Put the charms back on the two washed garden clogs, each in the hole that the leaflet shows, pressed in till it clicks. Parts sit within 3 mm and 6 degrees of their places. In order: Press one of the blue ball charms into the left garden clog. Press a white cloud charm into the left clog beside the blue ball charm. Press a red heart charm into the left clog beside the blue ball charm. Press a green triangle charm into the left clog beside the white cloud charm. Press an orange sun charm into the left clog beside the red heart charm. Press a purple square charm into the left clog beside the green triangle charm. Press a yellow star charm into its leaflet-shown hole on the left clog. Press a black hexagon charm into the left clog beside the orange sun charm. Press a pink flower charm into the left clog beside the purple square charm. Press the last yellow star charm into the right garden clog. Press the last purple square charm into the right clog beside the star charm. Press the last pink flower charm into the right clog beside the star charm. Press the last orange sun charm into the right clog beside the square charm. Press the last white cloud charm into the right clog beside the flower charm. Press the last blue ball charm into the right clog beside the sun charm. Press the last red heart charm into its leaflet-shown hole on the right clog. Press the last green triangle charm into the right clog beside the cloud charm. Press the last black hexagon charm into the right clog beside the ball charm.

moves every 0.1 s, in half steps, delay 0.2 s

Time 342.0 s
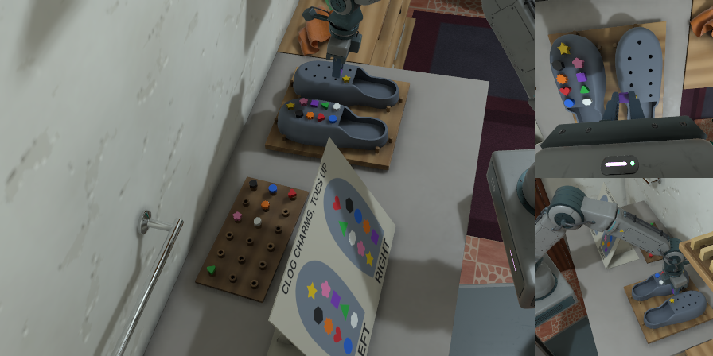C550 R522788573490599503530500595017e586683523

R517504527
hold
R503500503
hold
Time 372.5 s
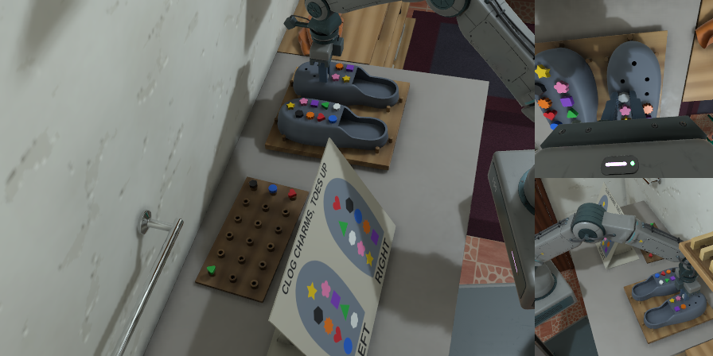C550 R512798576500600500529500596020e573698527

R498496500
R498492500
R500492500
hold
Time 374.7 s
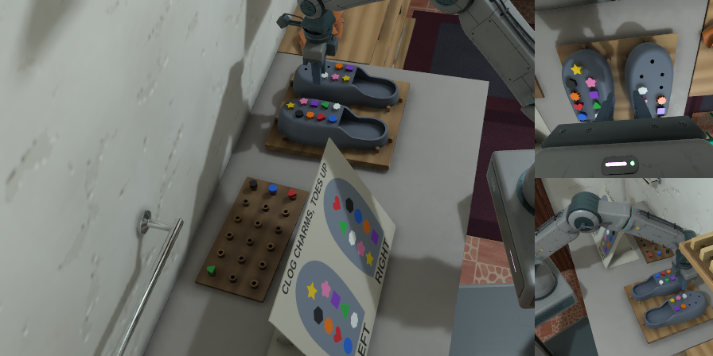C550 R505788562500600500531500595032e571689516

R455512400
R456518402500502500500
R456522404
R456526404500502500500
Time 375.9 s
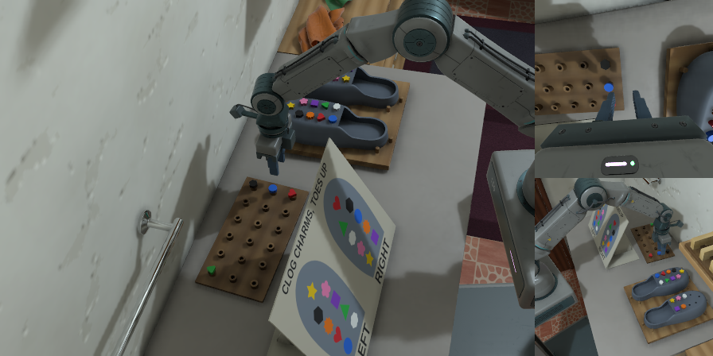C550 R479804503500600500535500594032e551696490

R495506489
hold
R500500502
hold
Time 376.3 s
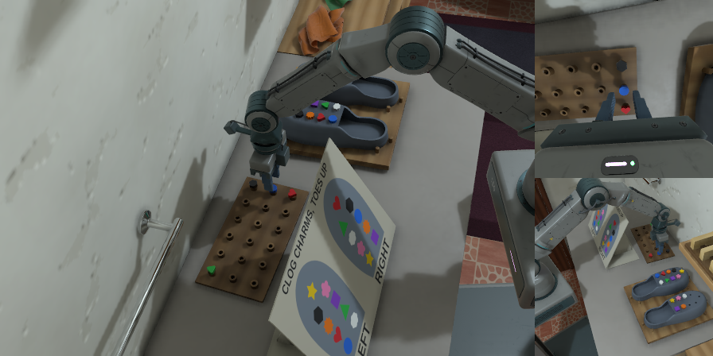C550 R477807498500600500535500594032e549698488

hold
hold
R500518500
R500536500
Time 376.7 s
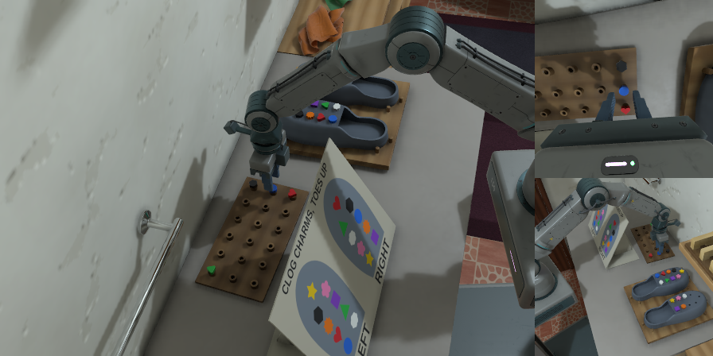C550 R477807499500600500535500594032e549698488

R500538500e490522511
R500522500
R500508502
R500502498
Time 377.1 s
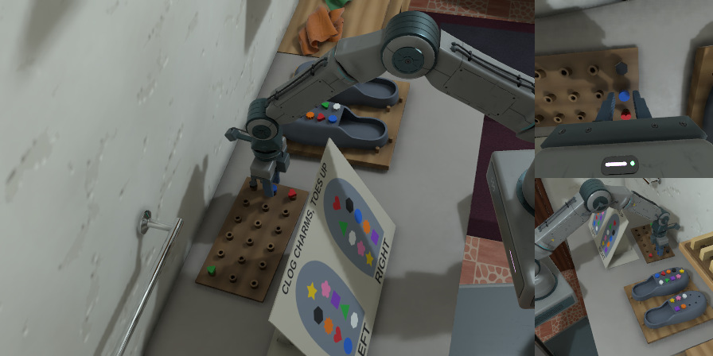C550 R477813499500600500535500594032e547701490

hold
R500500500500500500486
hold
hold
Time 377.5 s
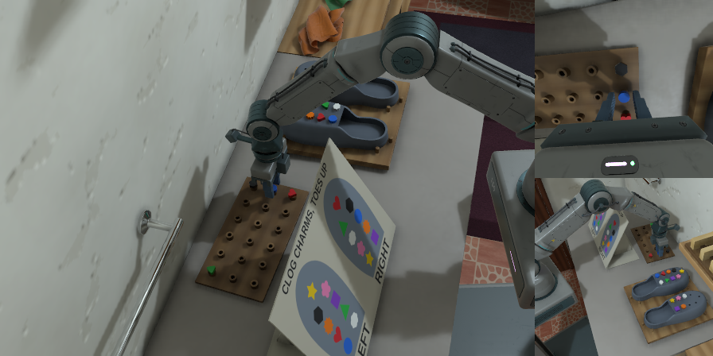C550 R477814499500600500535500594026e547702490

hold
R500496500
R500476500500500500497
R503454503
R515444527
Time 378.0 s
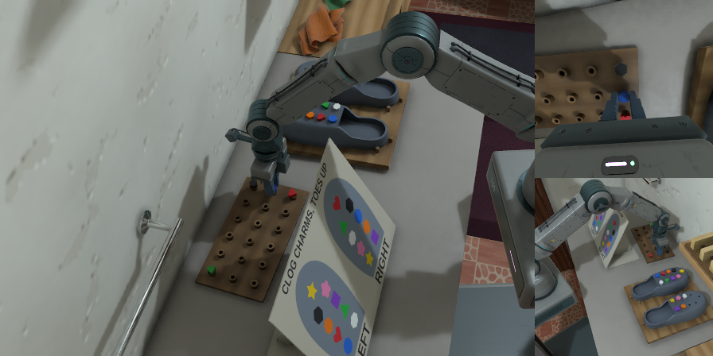C550 R477812499500600500535500594020e548701489

R526444555
R534446580500498500500
R538450588
R541458591500498500500
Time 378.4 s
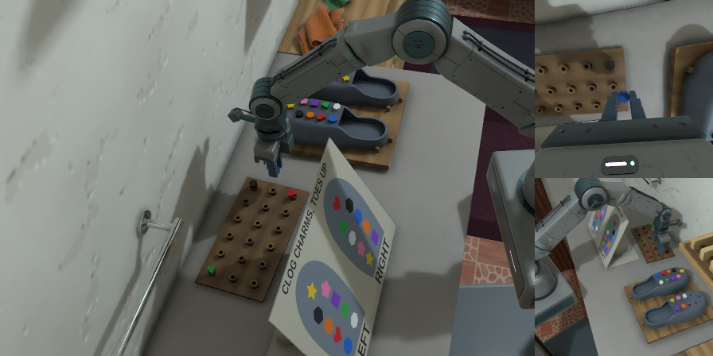C550 R481800509500600500535500594020e554693494

R541464593
R543470594500498500500
R542474597500498500500
R544478596
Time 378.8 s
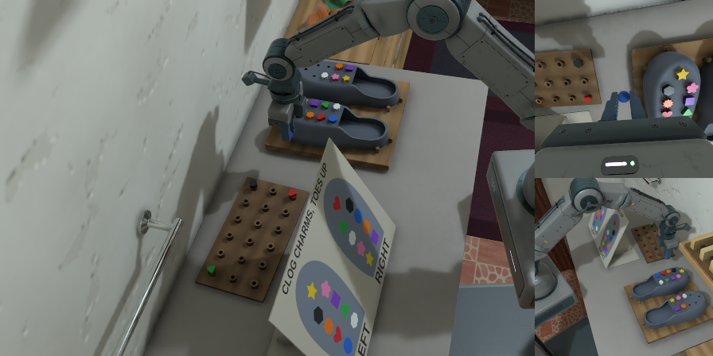C550 R490792528500600500533500594020e562688502

R542482597500498498500
R542486599
R544490598500498500500
R544492598
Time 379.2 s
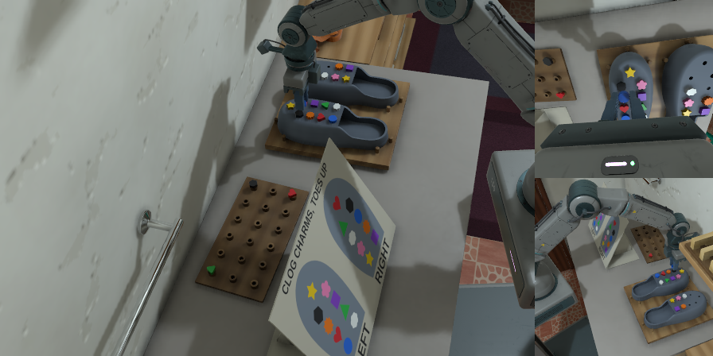C550 R499788549500600500532500595020e568688511

R544496598502498500500
R542500599502498500500
R542504597
R537506584500498500500
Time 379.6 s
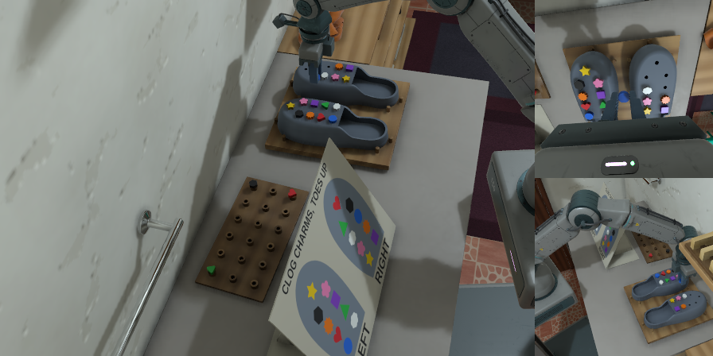C550 R508787569500600500531500595020e572692521

R528508565
R519506543
R512506526
R505502513
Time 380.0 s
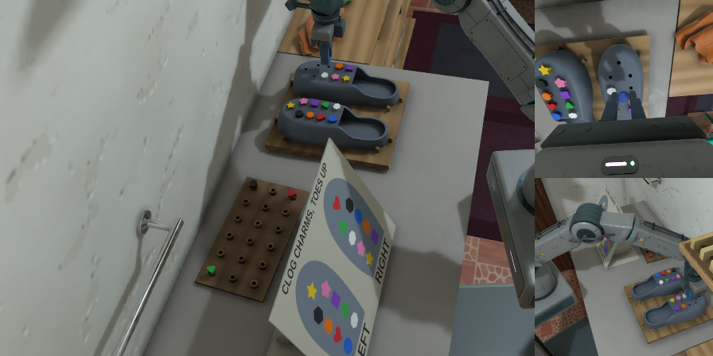C550 R514789584500600500530500595020e575697528

hold
hold
hold
R500508500
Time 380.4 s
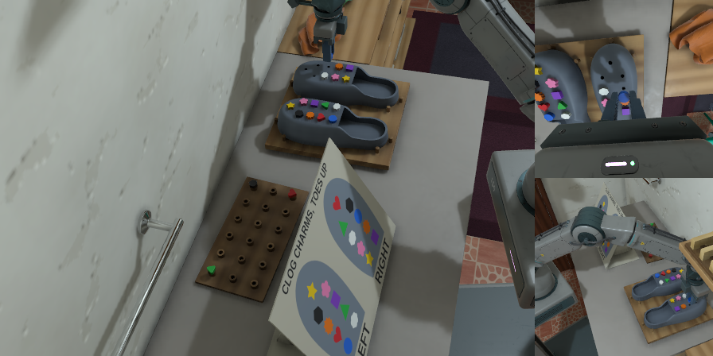C550 R515789586500600500530500595020e575698529

R498518500
R498524500
R498522500500500500490
R500522500500500502490
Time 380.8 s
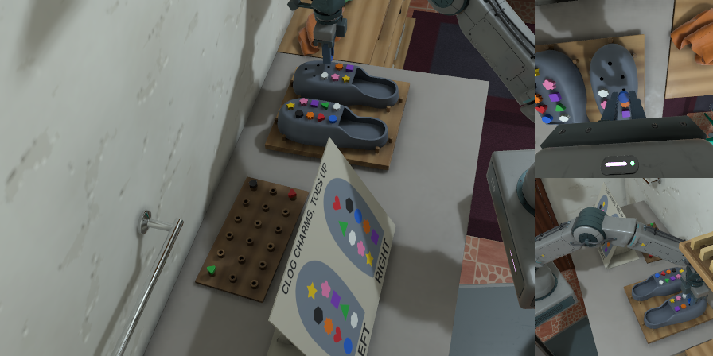C550 R515792586500600500530500595020e574700530

R500524500500500502490
R500530500
R500536500
R498536500
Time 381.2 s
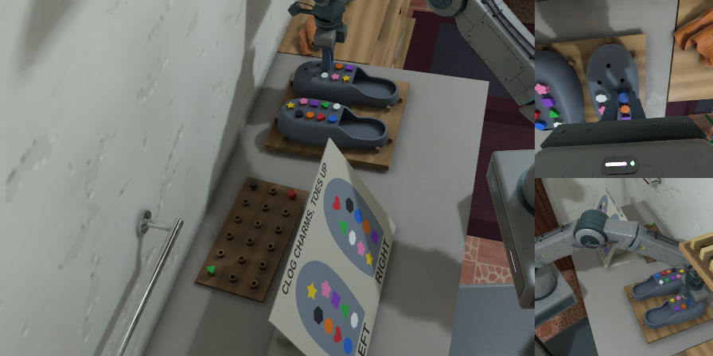C550 R515797586499600500530500595019e574701530

R500538500
hold
R500534500
R500514500
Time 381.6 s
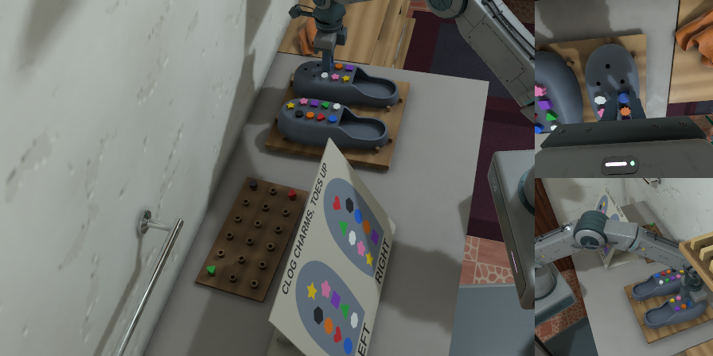C550 R515797586499600501530500595019e574702531

R500496500
R500492500
hold
hold
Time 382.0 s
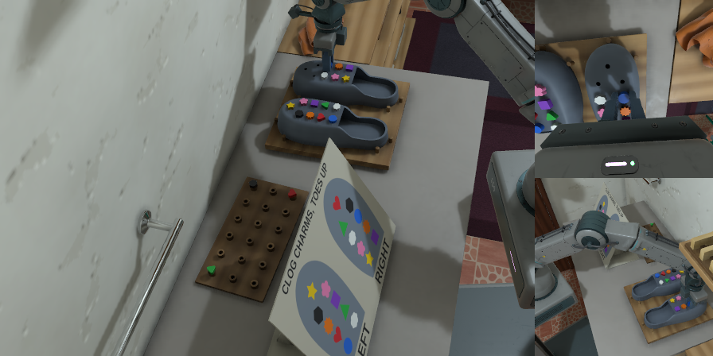C550 R514797586500600500530500595019e574701530

R500496500
hold
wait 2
R501502498e504502507
R501506498500500498513
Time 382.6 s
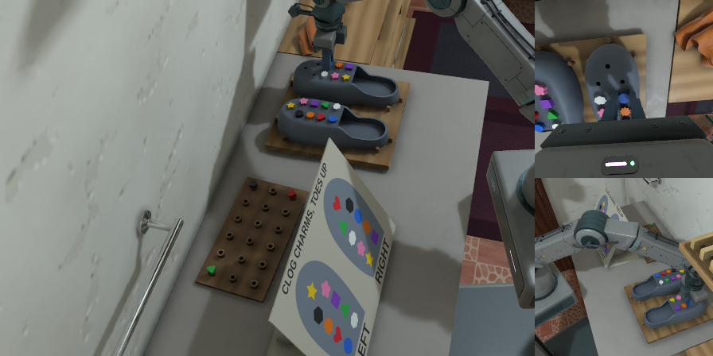C550 R515797586500600500530500595019e574701530

hold
hold
hold
R502500500
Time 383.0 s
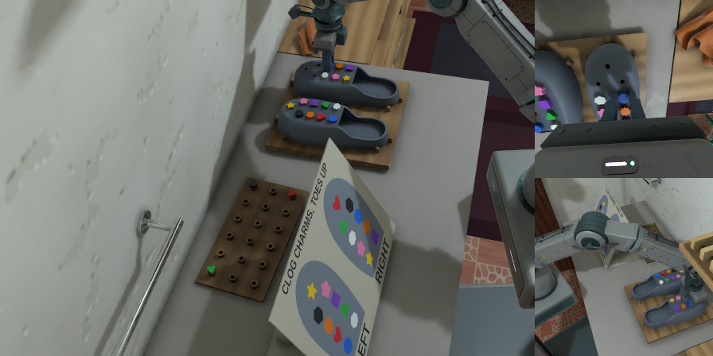C550 R515797586500600500530500595019e574702531

hold
hold
hold
R500498500
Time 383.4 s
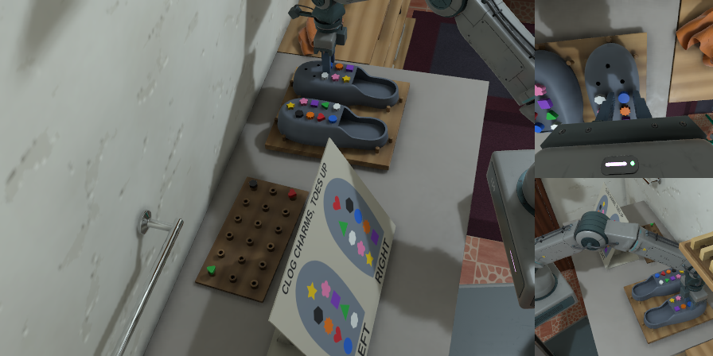C550 R515797586500600500530500595032e574702531

R500482500
R498468492
R489468462500492500500
R480478427500484500500
R473484406500482500500
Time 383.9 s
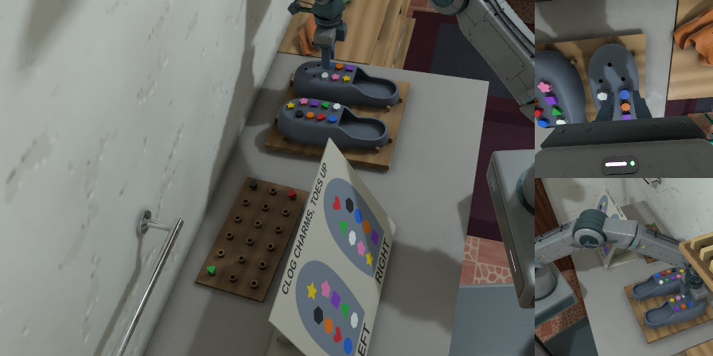C550 R514793583500600500528500596032e575698529

R472486400500482500500
R469490398500480500500
R469494396500480500500
R471500396500482500500
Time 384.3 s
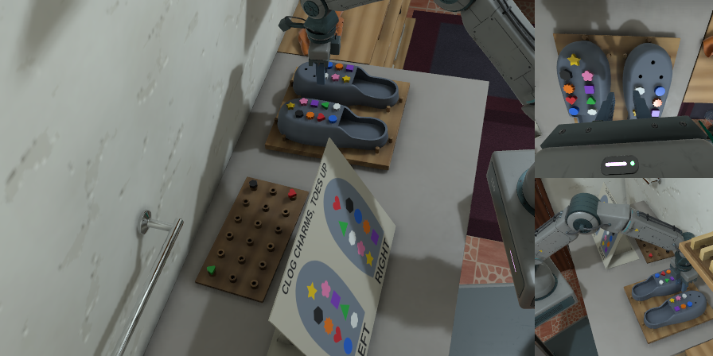C550 R508790562500600500514500599032e574689519

R471504396500482500500
R469506398498482500500
R469510398498480500500
R472516400500480500500
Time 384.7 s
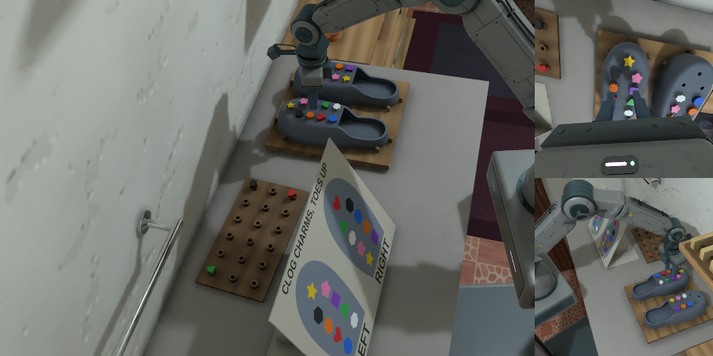C550 R502790540500600500501500600032e571684510

R471522398500482500500
R472528400500482498500
R471532404500482498500
R471540406500480500500
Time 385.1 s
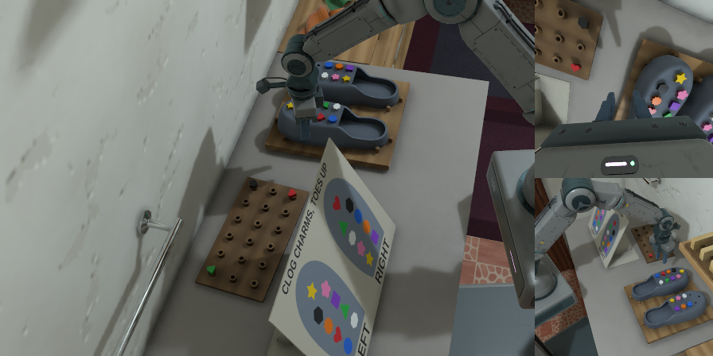C550 R495794519500600500487500599032e566684502

R474542410500480500500
R477542423500482500500e471522480
R482536443500484500500
R489526464499488502500
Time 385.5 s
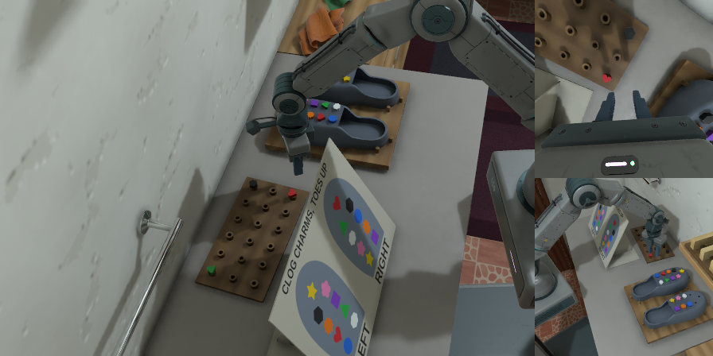C550 R490803500501600500473500596032e559688495

R494516475
R497508488500500500500
hold
hold
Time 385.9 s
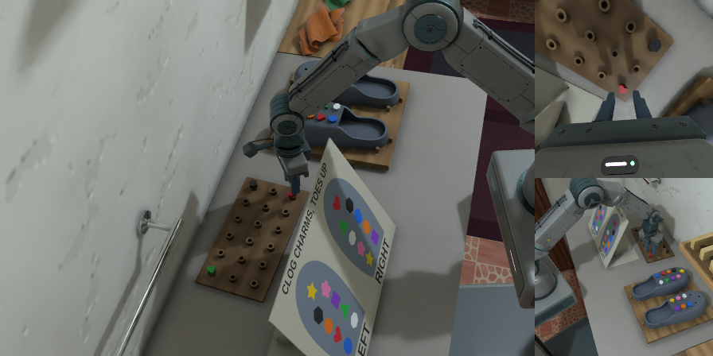C550 R488807495500600500468500595032e556691494

hold
R500518498
R500534498
R500534500
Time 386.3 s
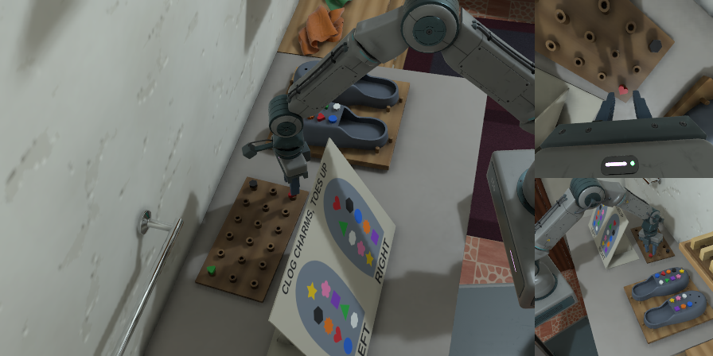C550 R488808495500600500469500595032e555691494

R500520500
R500510500
hold
hold
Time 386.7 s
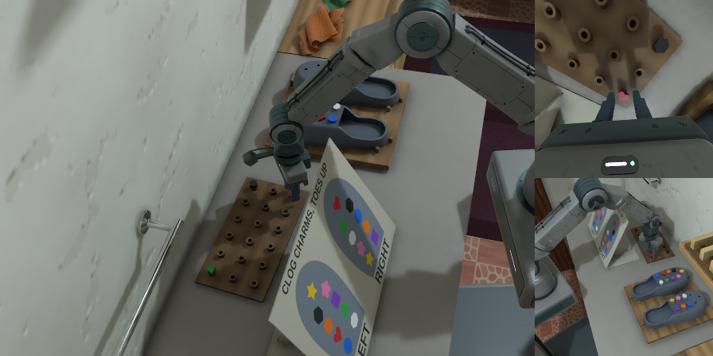C550 R488814494500600500469500595032e553694494

R502498500500500500484
hold
R500500500
hold
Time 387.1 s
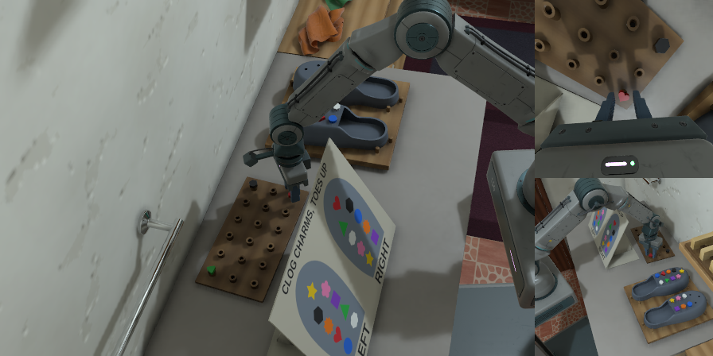C550 R488814494500600500469500595018e553694494

R500496500
R500478500
R501456506
R505442530
R508442558500498500500
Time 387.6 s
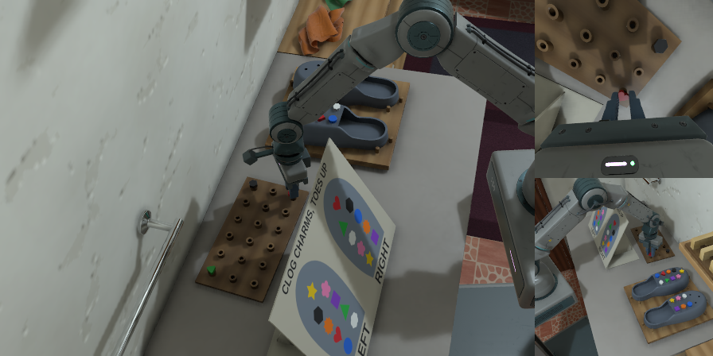C550 R488809495500600500469500595018e555692494

R509448580
R511452590
R512458594500498500500
R513464598
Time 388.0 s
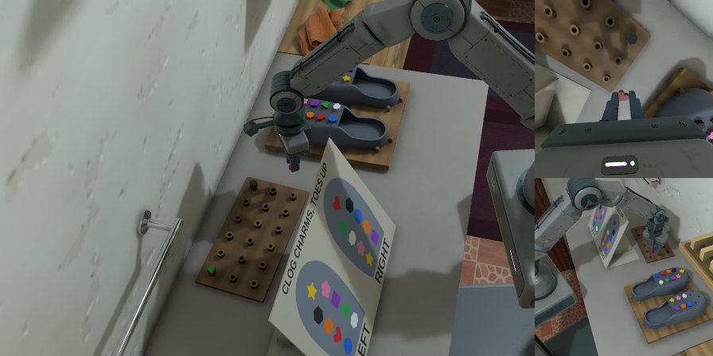C550 R490798510500600500468500595018e562687500

R514470600500498500500
R514474600500498500500
R512478602
R512482602500498500500
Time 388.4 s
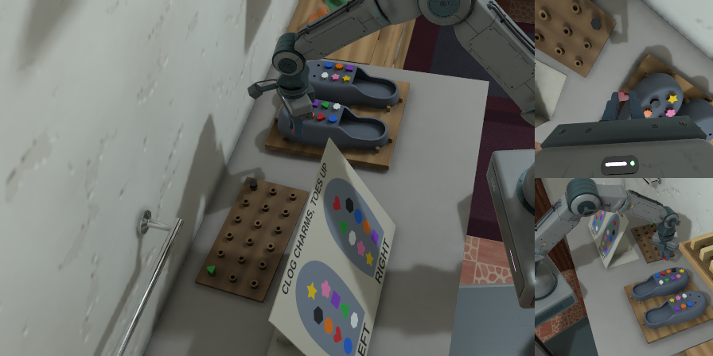C550 R493791531500600500466500594018e567687509

R512486602
R513488604500498500500
R513494604
R513496604502498500500
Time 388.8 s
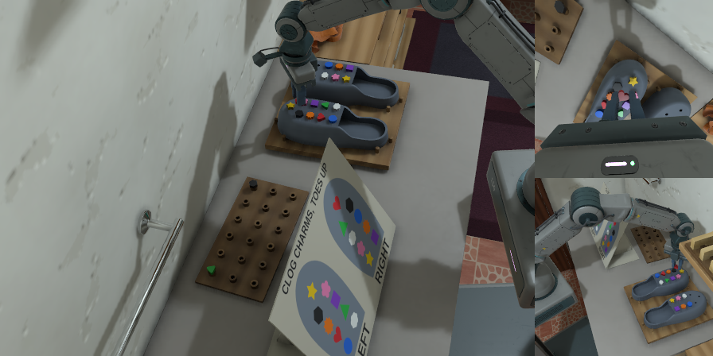C550 R496788552500600499465500594018e569692518

R512500602
R514504600500498500500
R511508588500498500500
R509508570
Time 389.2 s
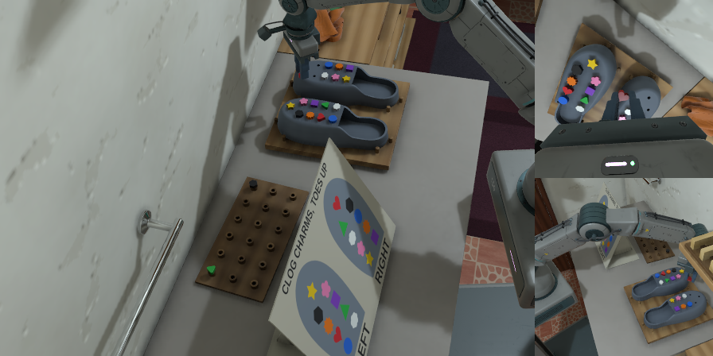C550 R498788574500600500464500593018e569703527

R505506546
R503504528
R501502514
hold
